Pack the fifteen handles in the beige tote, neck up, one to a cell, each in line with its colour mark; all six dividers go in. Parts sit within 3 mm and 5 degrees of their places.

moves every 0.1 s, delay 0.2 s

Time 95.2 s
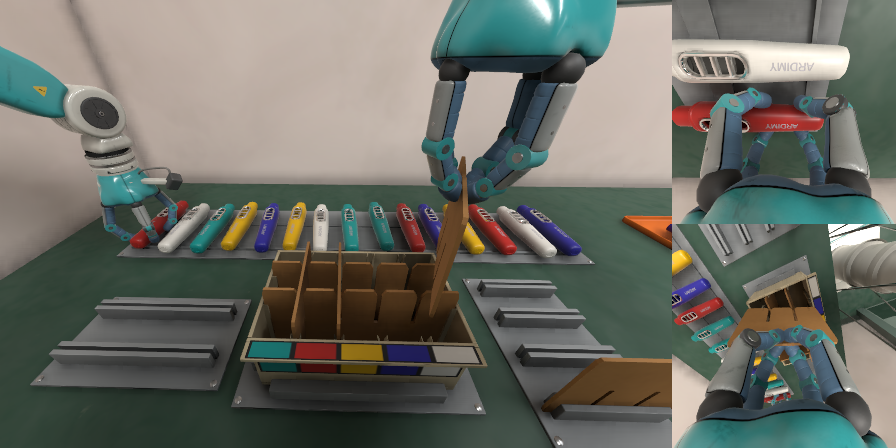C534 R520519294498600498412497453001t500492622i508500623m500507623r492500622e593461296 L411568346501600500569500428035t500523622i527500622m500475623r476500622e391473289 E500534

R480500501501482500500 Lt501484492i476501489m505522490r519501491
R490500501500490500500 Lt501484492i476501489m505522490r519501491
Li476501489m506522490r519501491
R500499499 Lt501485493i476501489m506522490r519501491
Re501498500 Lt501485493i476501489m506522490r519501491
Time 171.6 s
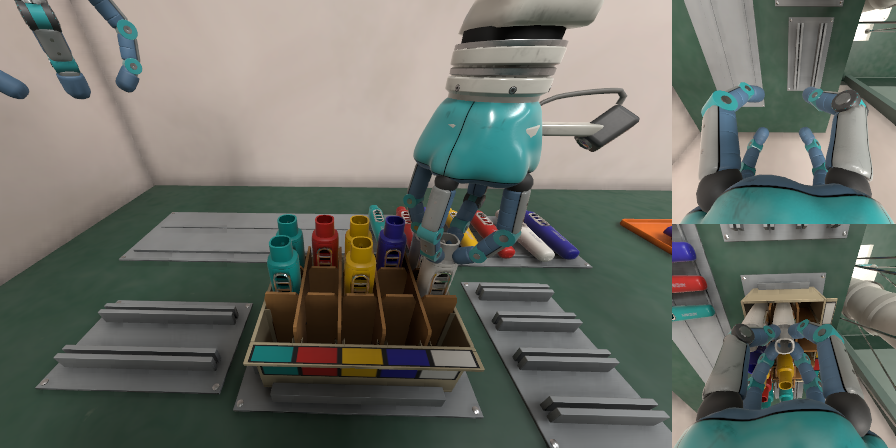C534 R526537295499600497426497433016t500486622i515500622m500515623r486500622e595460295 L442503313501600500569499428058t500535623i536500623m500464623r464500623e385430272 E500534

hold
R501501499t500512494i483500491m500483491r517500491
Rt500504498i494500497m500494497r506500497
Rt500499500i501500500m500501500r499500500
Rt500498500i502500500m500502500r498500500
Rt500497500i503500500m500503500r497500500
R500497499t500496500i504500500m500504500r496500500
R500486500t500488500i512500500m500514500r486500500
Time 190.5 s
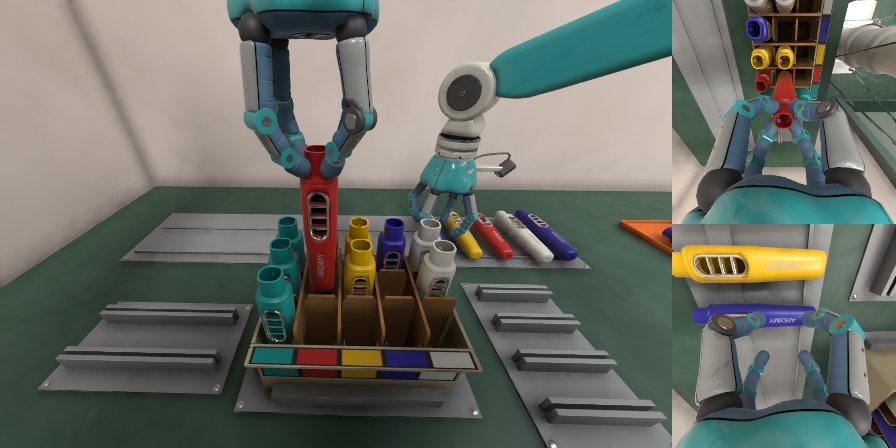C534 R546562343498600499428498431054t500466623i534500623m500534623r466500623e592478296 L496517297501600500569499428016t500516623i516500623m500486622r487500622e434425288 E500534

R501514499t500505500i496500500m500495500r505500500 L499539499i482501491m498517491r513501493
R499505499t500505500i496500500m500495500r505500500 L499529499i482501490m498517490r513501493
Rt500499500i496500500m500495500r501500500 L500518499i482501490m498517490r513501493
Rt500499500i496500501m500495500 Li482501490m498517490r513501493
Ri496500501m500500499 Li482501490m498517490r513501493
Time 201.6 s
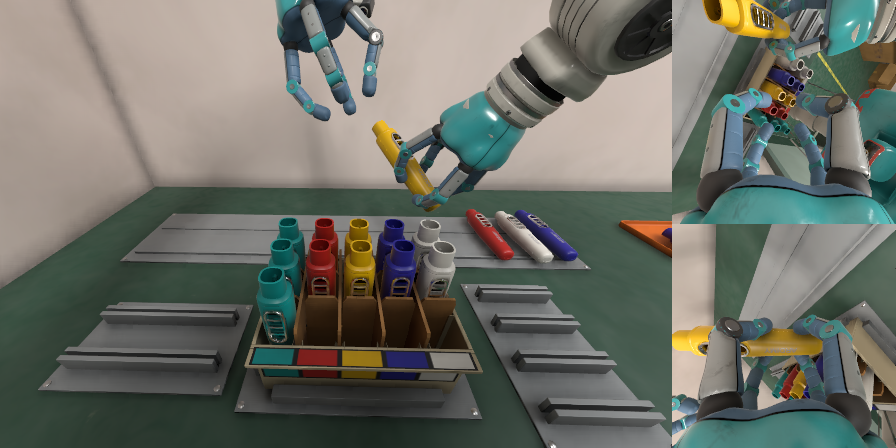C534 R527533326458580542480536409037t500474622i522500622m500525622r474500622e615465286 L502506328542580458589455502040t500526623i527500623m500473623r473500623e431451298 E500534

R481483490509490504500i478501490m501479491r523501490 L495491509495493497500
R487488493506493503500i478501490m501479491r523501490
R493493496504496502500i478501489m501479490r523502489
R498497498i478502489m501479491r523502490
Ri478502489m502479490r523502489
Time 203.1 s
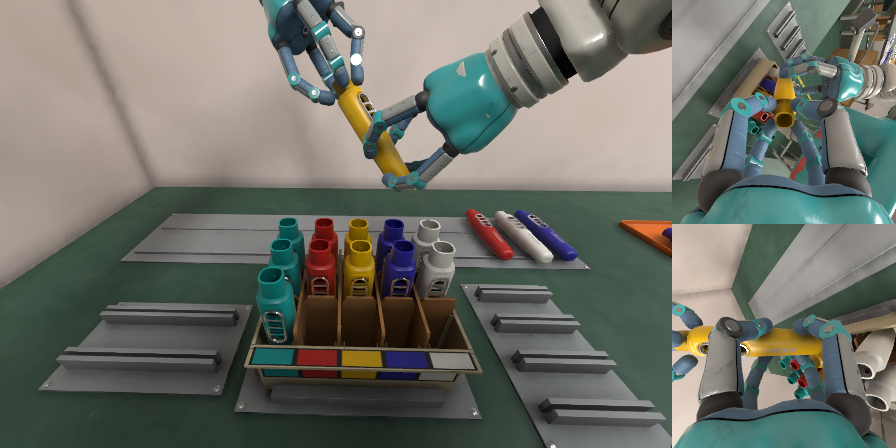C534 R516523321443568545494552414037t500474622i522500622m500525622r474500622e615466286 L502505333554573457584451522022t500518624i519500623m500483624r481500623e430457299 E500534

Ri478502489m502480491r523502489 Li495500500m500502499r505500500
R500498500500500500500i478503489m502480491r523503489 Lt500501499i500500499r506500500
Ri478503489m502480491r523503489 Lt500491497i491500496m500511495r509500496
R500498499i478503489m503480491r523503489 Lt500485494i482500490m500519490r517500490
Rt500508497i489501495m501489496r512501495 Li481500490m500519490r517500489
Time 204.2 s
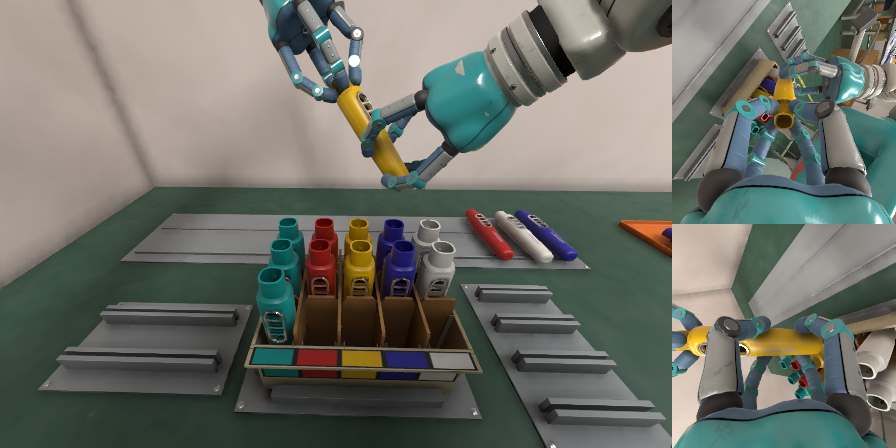C534 R516523321443569545494551414042t500471623i525500623m500528623r471500623e614465286 L502505333553573458584451522016t500516623i516500623m500486623r486500623e430457299 E500534

R522487491497505498500t500492500i512500500m500509500 L498490497503504502500
R533495496494511496500i505500500r496500500 L498485491508509504500
R539511507489518493500i501500500 L498482480513516506500e496471493
R541524516486523492500 L501483467517520507500e495461491
R541528519486525492500 L505488456519522509500
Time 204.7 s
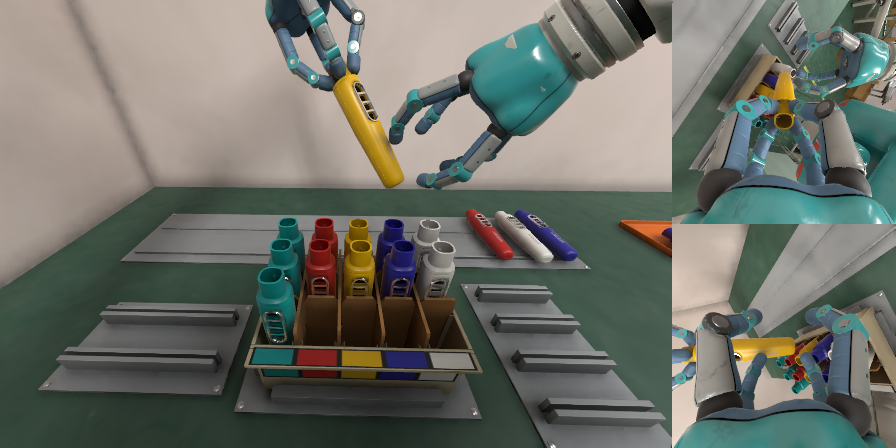C534 R530522321455576546483544412064t500461623i539500623m500538623r461500623e620459280 L501500329543581460589454504016t500516623i516500623m500486623r486500623e430449297 E500534

R540530519485524492500 L508492450519523509500
R539531520483523493500 L509493448519524509500
R537532521481521495500 L508493448519524509500
R536533521480519496500 L508494447519524509500
R535532521480517496500 L508505450518521509500e523469480
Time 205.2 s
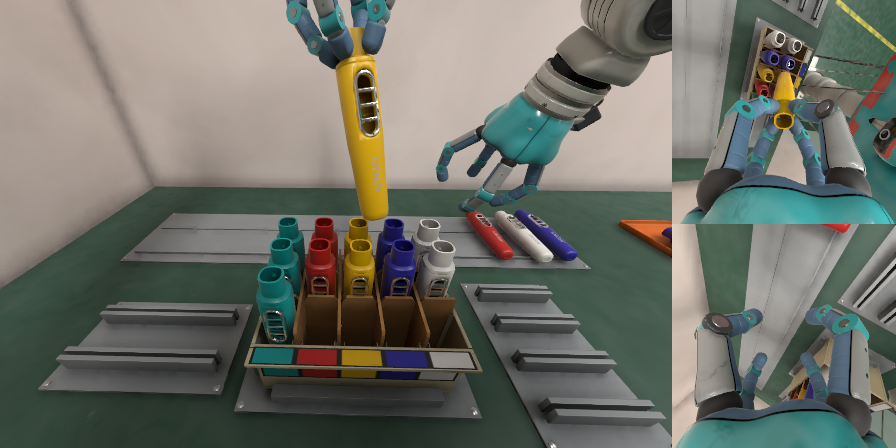C534 R552540332485593532449520417064t500461623i539500623m500538623r461500623e618463283 L504496304514597480585477452016t500516623i516500623m500486623r486500623e430428289 E500534

R533531520480516495500 L507522458515518507500i482501490m501518491r516501491e528479484
R528526517483513496500 L504532471510512505500i482501490m501518491r516501491
R520519512488510497500 L501531487504505502500i482501490m501518491r516501491
R512510508493506498500 L500521497i482501490m501518490r516501490
R505503503 L500509499i482501490m502518490r516501490
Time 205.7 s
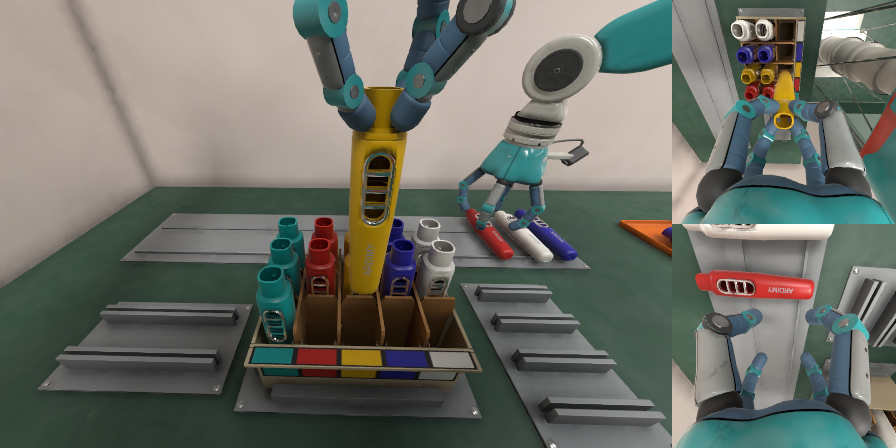C534 R567555341496600504430500429064t500461623i539500623m500538623r461500623e611471288 L506506286500600501569500428016t500516623i516500623m500486624r486500623e441418283 E500534

R501499500 Li482501490m502518490r516501490
Li482501490m502518491r516501491
Li482501490m502518491r516501491
R504502499t500504500i495500500m500496500r505500500 L500503500i482501490m502518491r516501491
R510507499 L499512500501500499500i482501490m502518490r516501491
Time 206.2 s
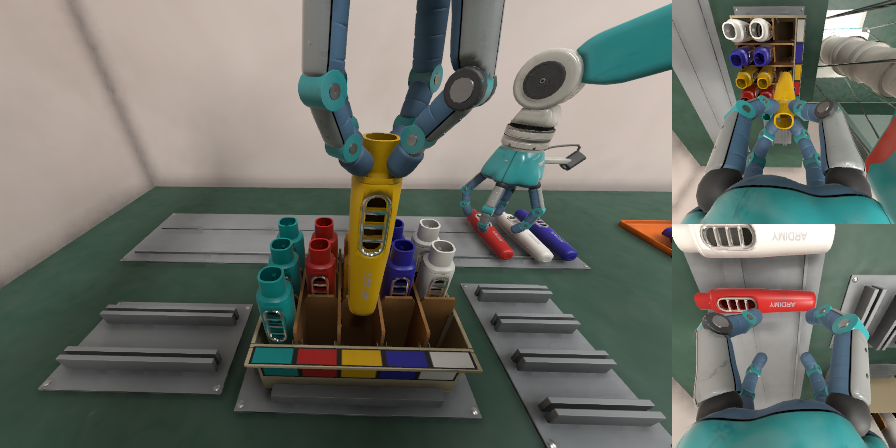C534 R569558343497600500428498431064t500461623i539500623m500538623r461500623e609474289 L506510286501600501569500428016t500516623i516500623m500486624r486500623e443421284 E500534

R514514498t500504500i495500500m500496500 L500524499i482501490m502518490r516501491
R515521498t500504500i495500500m500496500r505500500 L500534499501500500500i482501490m502518490r516501491
R511523499t500504500i495500500m500496500 L500541499i482501490m502518490r516501491
R505520499t500504500i495500500m500496500r504500500e495511501 L500542499i482501490m502518490r516501491e518520507
R501513499500500500500t500504500i495500500m500496500r504500500 L499537499i482501490m502518490r516501491e517518505
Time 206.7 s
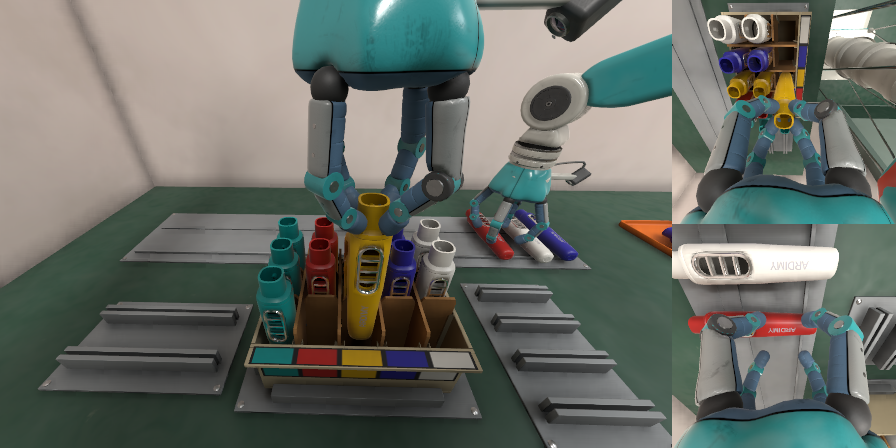C534 R575565342497600500427498431054t500466623i533500623m500534623r467500623e610477288 L506523286501600502570501428016t500516623i516500623m500487624r486500623e446425286 E500534

Rt500504500i495500500m500496500r504500500 L499528499t500487493i480501489m502519489r517501490
Rt500504500i495500500m500496500r504500500 L500517499i480501489m502519489r517501490
Rt500499500i495500500m500496500r499500500 Li480502489m502519490r517502490
Ri495500500m500496500r499500500 Li481502489m502519490r517502490
Rt500501500i499500500m500499500r502500500 Lt501485492i478502487m502521488r519502488
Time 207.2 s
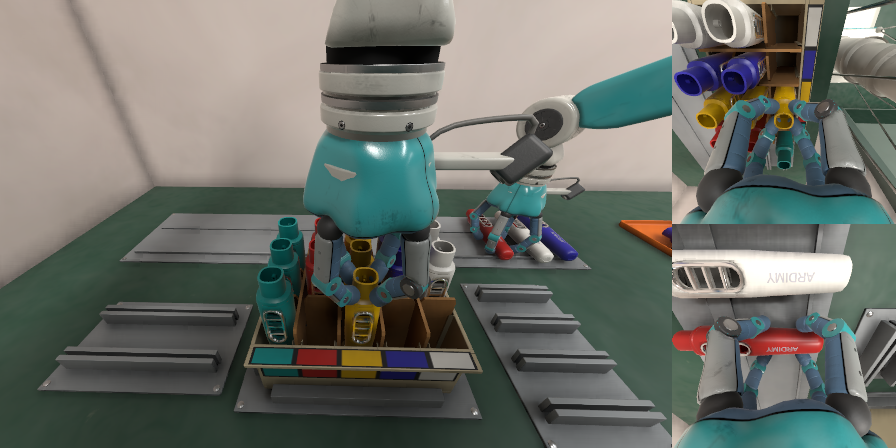C534 R576571342497600500428498431044t500470623i525500623m500528623r470500623e609481288 L506539286501600502570500428016t500516623i516500623m500487624r486500623e453434289 E500534

Rt500509498i490500496m500491497r512500497 Lt501483491i476502485m502523485r522502486
Rt500515495i481500491m500482492r521500492 Li475502485m502524485r523502486
Rt500517493i476500487m500476489r525500489 Li475502485m502524485r522502486
R500495500i477500488 L500500499t500491496i487501494m501513494r512501494
R500489500i478500489 Lt500500499i500500501m500500501r501500500
R496481498502499501500 Lt500502500i501500500m500499500r499500500
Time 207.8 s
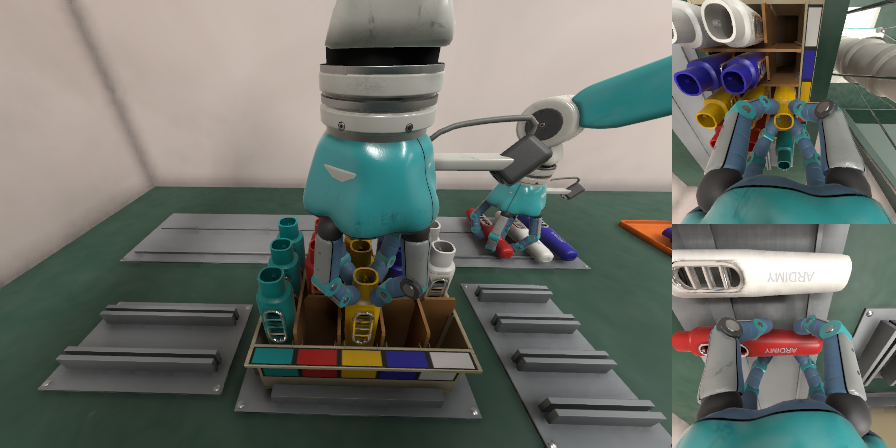C534 R576570342497600500428498431037t500474622i522500622m500525622r473500622e609481288 L506539286501600502570500428016t500516623i516500623m500487623r486500623e453434289 E500534

R490475495504496502500 L500501499t500503500i503500500m500497500r497500500
R482472492507492503500 L500500499t500503500i503500499m500496499r497500499
R472473489510489504500 L500498499t500507500i508500499m500488500r491500500
R466474487512487505500e510482494 L499487501499499500500t500508500i508500500m500487500r488500500
R464474487513485506500e509483494 L499471505498497499500t500505500m500491500r491500500
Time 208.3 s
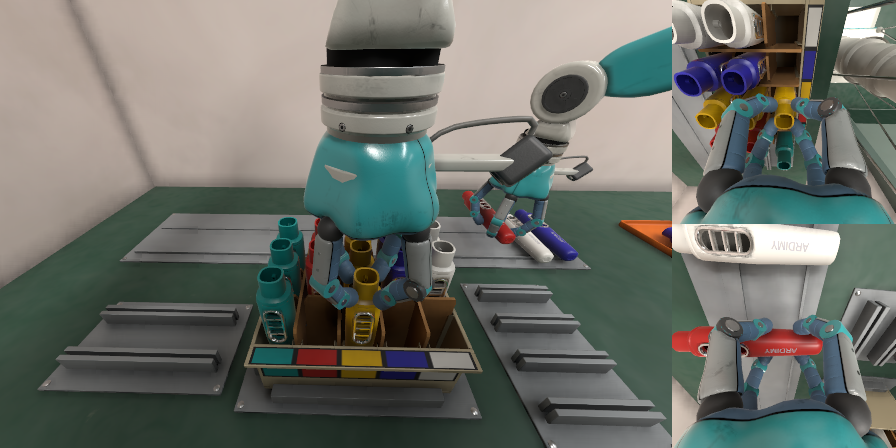C534 R570559340494600507434501425037t500474622i522500622m500525622r473500622e613474286 L506539286501600502570501428023t500520623i519500623m500483623r483500623e453434289 E500534

R464475486513485506500e508487494 L497463518492492497500r495500500
R464476486514485506500e505491496 L494463536484484494500m500499500
R464476487514485507500 L491467548479478492500
R464476487513485506500 L489471550478476492500
R464475487514485506500 L491471549479476491500
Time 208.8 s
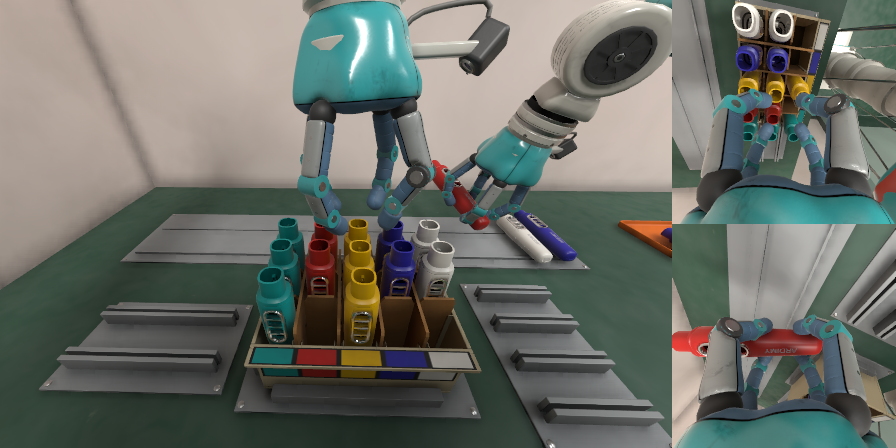C534 R548545332476592530458518411037t500474622i522500622m500525622r474500622e618466283 L504522300511598482583481447040t500526623i526500623m500473623r473500623e435437294 E500534

R464475486514485507500 L492471547479476491500
R464476486513485506500 L491471547479475491500
R465476487513485506500 L491472547480475491500
R467477487512486506500i479501490m501479491r523501490 L493476541484479491500
R470479488511488505500 L495481531488484493500
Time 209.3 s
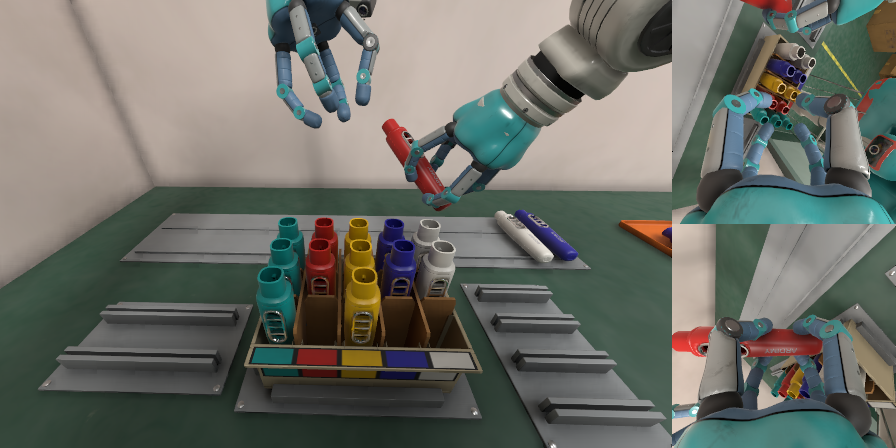C534 R530532326457581541479535409037t500474622i522500622m500525622r474500622e618465283 L500508324538583459590457496040t500526623i526500623m500473623r473500623e427449297 E500534

R476483491509491504500 L497487519493490496500
R483488493506493503500 L499494507497496499500
R490492495504496502500i479501490m501479491r523501490
Ri479501490m501479491r523501490
R499498499i479501490m501479491r523501490
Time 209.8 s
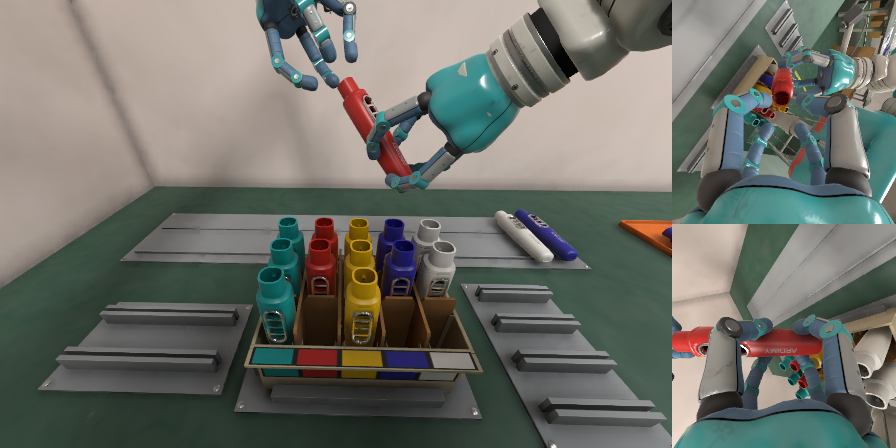C534 R516523321443569545492549413037t500474622i522500622m500525622r474500622e615467285 L499501336553572455584451522040t500526623i526500623m500473623r473500623e431456299 E500534

Ri479501490m501479491r523501490
Ri479501490m501479491r523501490
Ri479501490m501479491r523501490 L502501499t500495500i495500500m500505500r504500500
Ri479502490m501479490r523502489 L507505498500500501500
Ri479502490m501479490r523502489 L510508496t500495500i494500500m500505500
Ri479502490m501479490r523502489 L510509495501501501500t500495500i494500500m500506500r504500500
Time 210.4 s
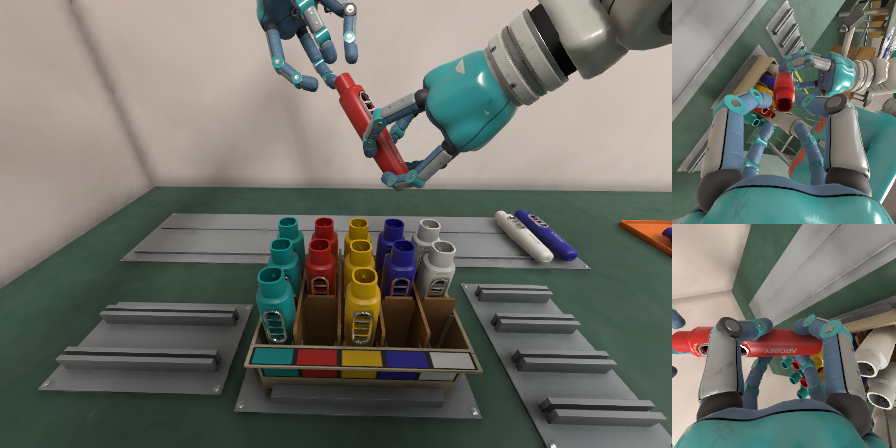C534 R516523321443569545492550414037t500474622i522500622m500525622r474500622e615467285 L500501336553572455585451522036t500524623i525500623m500475623r475500623e432457299 E500534

Ri479502491m502479491r523502490 L506506495t500495500i494500500m500506500r504500501
Ri479502491m502479491r523502490 L503502497t500495500i494500500m500506500r504500501
Ri479502490m502479490r523502489 Lt500495500i494500500m500506500r505500500
Ri479502490m502479491r523502490 Lt500500499i494500500m500506500r506500500
Ri479502490m502479491r523502490 Lt500501499i499500499m500504499r506500499
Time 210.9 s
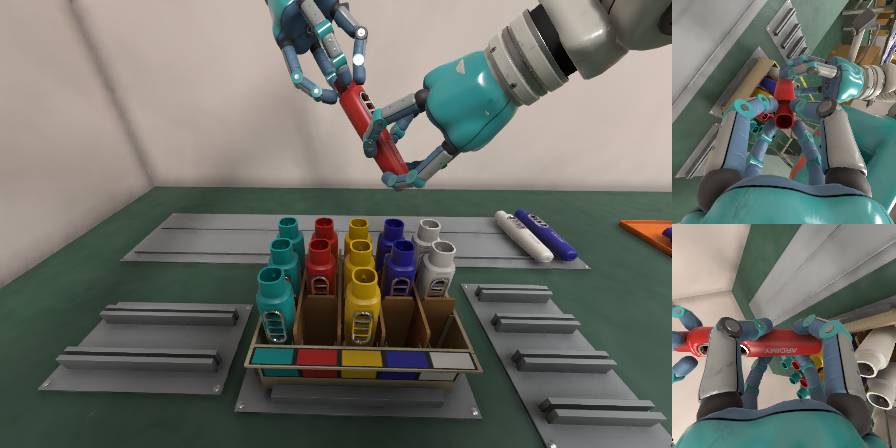C534 R516523321443569545492550414037t500474622i522500622m500525622r474500622e615467285 L503505334552573455585452521022t500517623i517500624m500482624r479500624e434458299 E500534

Ri479502490m502479491r523502490 Lm500501499r506500500
Ri479502490m502479491r523502490 Lt500494498i491500496m500507496r506500497
Rt500508497i489501496m501489496r512501496 Lt500488495i482500491m500516492r514500492
R500498500t500501500i499500500m500499500r501500500 L499498499t500486494i479500489m500519490r517500490
Rt500498500i501500500m500501500r499500500
Rt500497500i502500500m500502500r498500500
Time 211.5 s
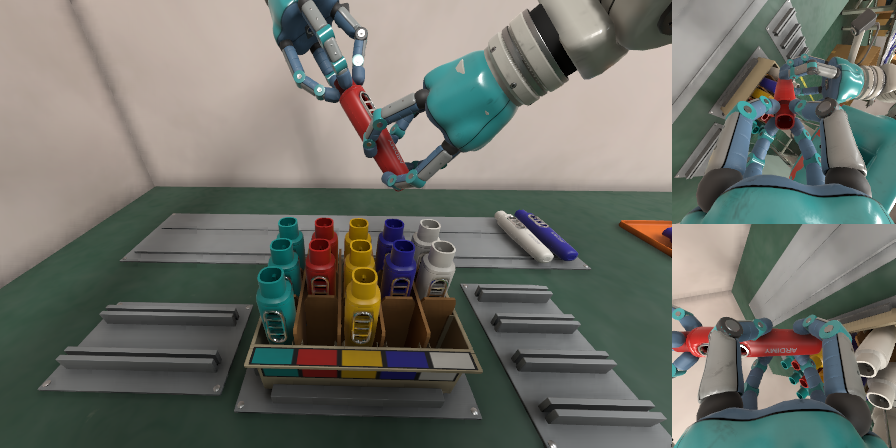C534 R516523321443569545492550414037t500474622i523500623m500525622r473500623e615467285 L503505334552573455585452521017t500516623i515500623m500486623r484500623e434458299 E500534

R502496497t500497500i503500500m500503500r497500500
R505492495t500492500i512500500m500509500r493500500
R515490493499502499500t500490500i516500499m500512500r489500499 L499495498501501501500
R528492493496507497500t500493501i512500500m500509501r491500500 L497490497503504502500
R539502500492514494500i506500500r495500500 L496485490508509503500
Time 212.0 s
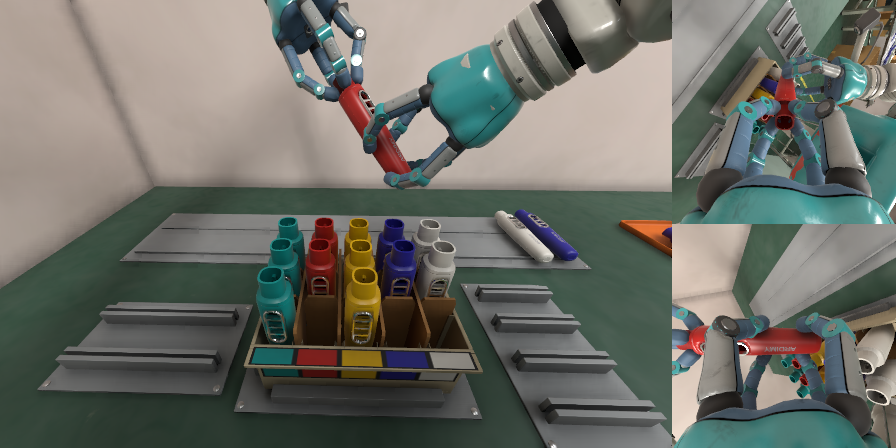C534 R518521320443569545491550414051t500467623i530500623m500532623r467500623e617465283 L503505334552573455585452521016t500516623i514500623m500486623r485500623e433457299 E500534

R545516511489520492500t500499500i501500500m500502500r499500500 L495482479513515505500e490467494
R548526517488523491500r501500500 L494483468517520507500e486459490
R550530518487524491500 L495488457519522509500
R550530518486524492500 L497491449520523509500
R550530518484522493500 L498492447520523509500t500487494i480501489m501518490r518501490
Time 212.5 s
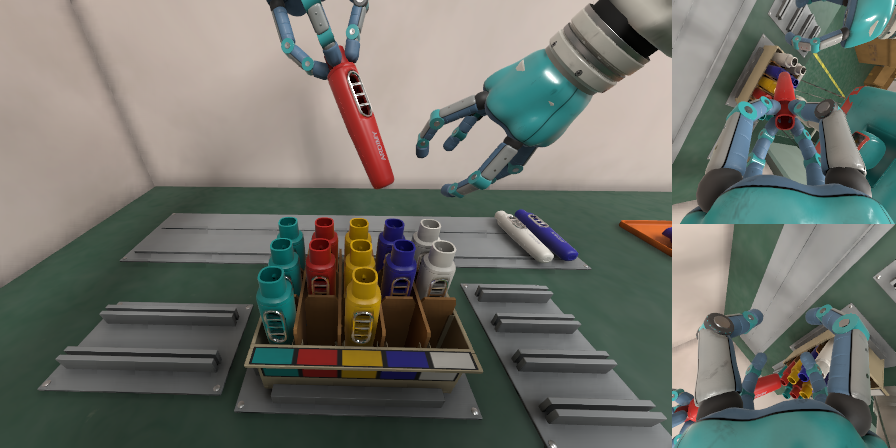C534 R538527324465581546472538412063t500462623i539500623m500539623r461500623e623462279 L500499326536584460590458493016t500516623i514500623m500486623r485500623e430445296 E500534

R550530517482519495500 L498494446519524509500t500485492i478501487m501521488r520501488
R550531516481517497500 L497495446519524509500t500487493i480501489m501518490r518501489e504462478
R549530516480515497500 L497504450518521508500t500488494i481501490m501517491r517501491e509467480
R547528516480513497500 L498522457515517507500i481501490m501517491r517501491e516480488
R539523514483511498500 L498533471509512505500i481501490m501517491r517501491e519494497
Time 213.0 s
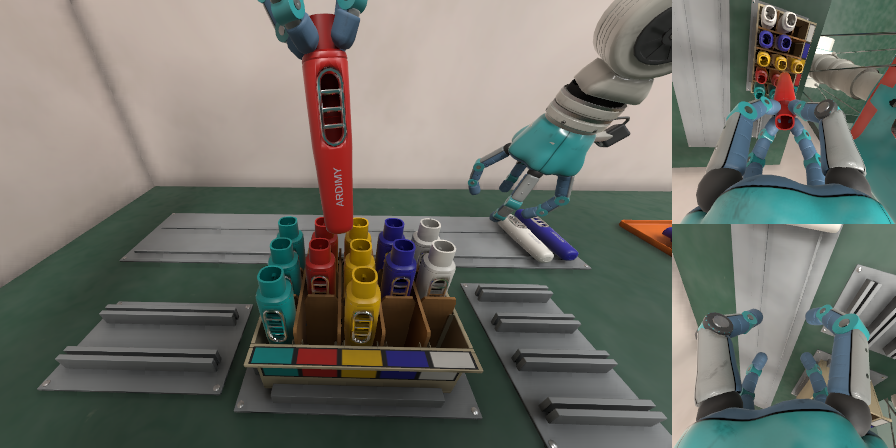C534 R569547335492597523440513421063t500462623i539500623m500539623r461500623e622467279 L497496296507599489579488439016t500516623i514500623m500486623r485500623e427419284 E500534

R529517510488509498500 L499532487503506502500i481501490m501517491r517501491
R518509506493506498500 L500521496i481501490m501517491r517501491
R507503502 L499509499500500500500i481501490m501517491r517501491
Li481501490m501517491r517501491
Li481501490m501517491r517501491
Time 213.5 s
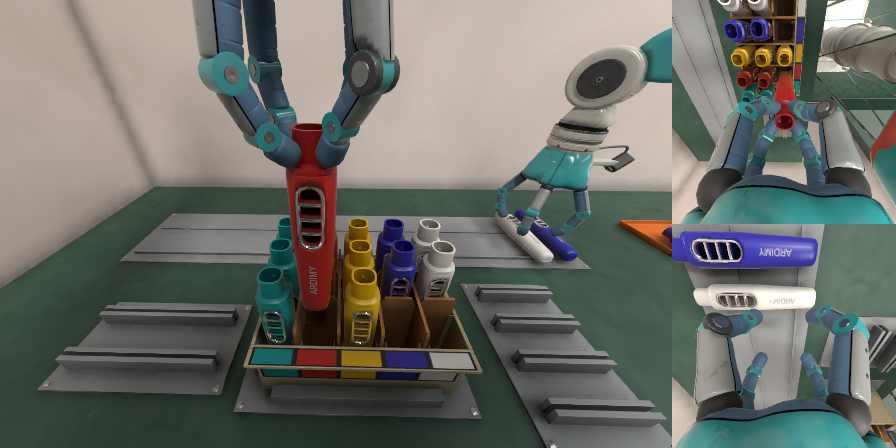C534 R585558341497600500428498431063t500462623i539500623m500539623r461500623e618473283 L496510286500600500569500428016t500516623i514500624m500486623r485500623e434420284 E500534

Li481501490m501517491r517501491
R504501500t500504500i495500500m500495500r505500500 L500503500500500499500i481501489m502517491r517501490
R510506499 L500512500i481501489m502517491r517501490
R514513499500499500500t500504500 L500524499501500499500i481501489m502517491r517501490
R515521499t500504500i496500500m500495500r505500500 L500534499i481501490m502517491r517501491
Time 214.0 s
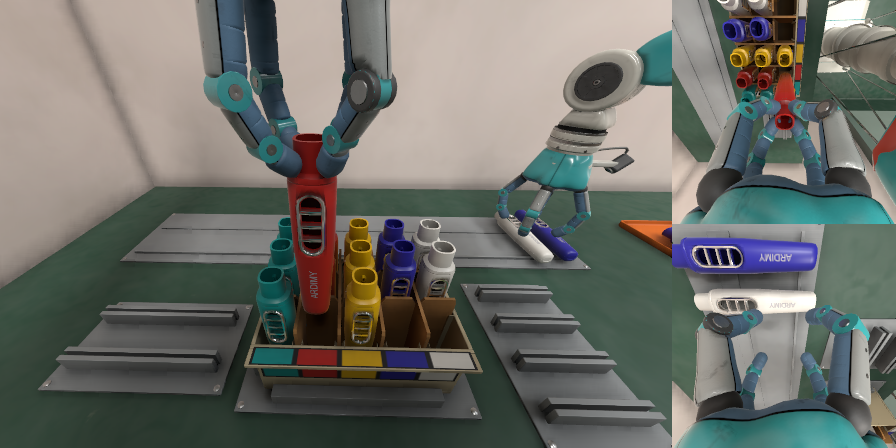C534 R586558341497600500428498431062t500462623i538500623m500538623r462500623e618473283 L496511286501600500569500428016t500516623i514500624m500486623r485500623e434421285 E500534

R511523499t500504500i496500500m500495500r505500500 L500540499i481501490m502517491r517501491e516519510
R505520499t500504500i496500500 L500543500i481501490m502517491r517501491e518521510
R501513499t500504500i496500500m500496500r504500500 L500538499i481501489m502517491r517501490e516519508
R500505499t500504500i496500500m500496500r504500500 L500528499i481501489m502517491r517501490
Rt500502500i496500500m500496500r501500500 L500516499i481501489m502517491r517501490
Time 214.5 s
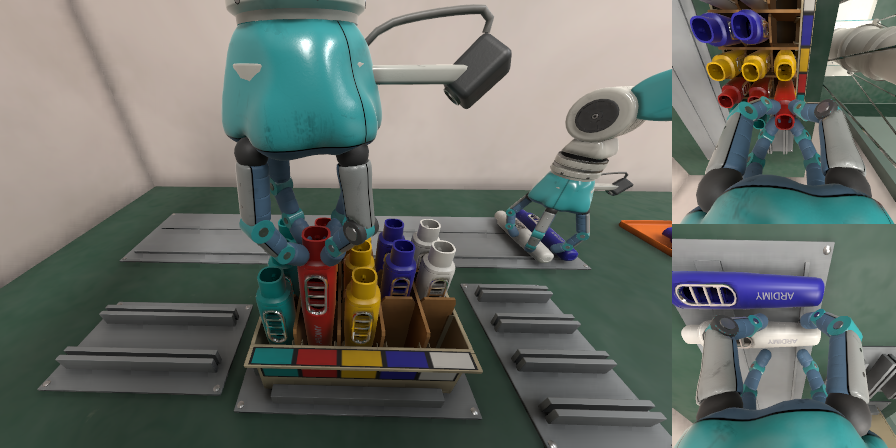C534 R592570341497600500428498430047t500469623i531500623m500531623r470500623e617481282 L496532286501600501569500428016t500516623i514500624m500486623r485500623e442432290 E500534

Rt500499500i496500500m500496500r499500500 L500506499i481501490m502517491r517501491
Ri496500500m500495500 Li481501490m502517491r517501491
Rt500499500i496500500m500500501 Lt500486493i479501488m502519490r519501489
Rt500504499i495500498m500495498r506500498 Lt500485492i476501486m502521488r521501487
Rt500511497i486500495m500486494r516500495 Lt500483491i474501484m502524486r523501486
